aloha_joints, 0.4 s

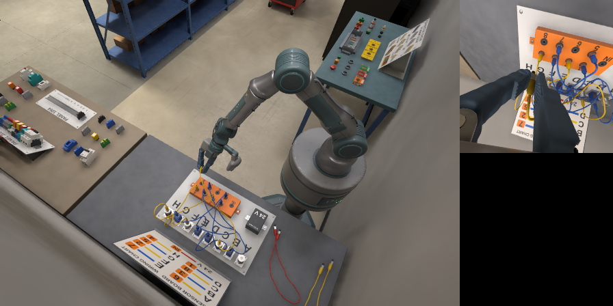R joints 113 41 114 -99 -22 43, -106 -565 188, 21 -45 -87, 80 59 -11, 12. Torso joints 400. Base. Camera 493 -655 1254, -52 18 -84, 25 97 5
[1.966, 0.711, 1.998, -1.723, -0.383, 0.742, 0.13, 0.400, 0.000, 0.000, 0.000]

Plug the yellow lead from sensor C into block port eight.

[2.046, 0.965, 1.795, -1.914, -0.566, 0.785, 0.00, 0.400, 0.000, 0.000, 0.000]
